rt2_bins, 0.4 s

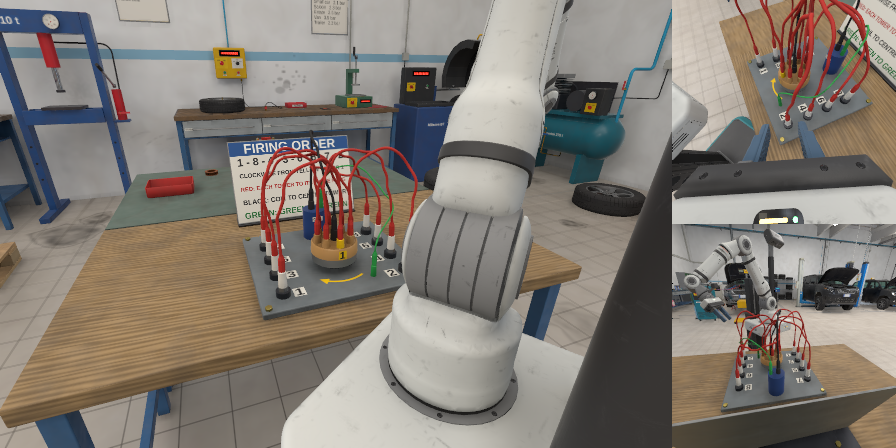R 224 -400 259, 52 41 -75, 62 -78 0, 39. Base. Camera -31 344 475, 56 -72 -40, -79 -61 0

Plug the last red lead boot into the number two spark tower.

0 129 123 142 126 128 126 126 128 128 128
